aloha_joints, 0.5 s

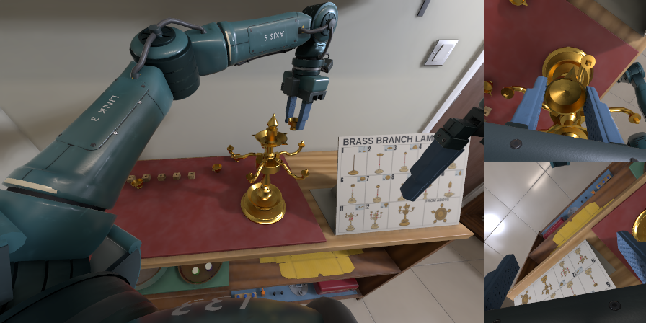R joints 139 43 -100 114 -48 97 -109, 320 -148 343, 0 0 -100, 0 100 0, 110. L joints 116 12 -103 55 -66 100 1, 557 93 301, 0 1 -100, -65 -76 -1, 41. Torso joints 345. Base. Head 26 37. Camera 107 38 487, 72 35 -60, 44 -90 0
[2.031, 0.212, -1.790, 0.966, -1.146, 1.740, 0.025, 0.37, 2.431, 0.743, -1.751, 1.998, -0.831, 1.692, -1.899, 1.00, 0.345, 0.000, 0.000, 0.000, 0.451, 0.649]

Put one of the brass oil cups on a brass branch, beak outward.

[1.998, 0.163, -1.788, 0.989, -1.157, 1.683, 0.090, 0.28, 2.432, 0.743, -1.751, 1.998, -0.831, 1.692, -1.899, 1.00, 0.345, 0.000, 0.000, 0.000, 0.450, 0.649]
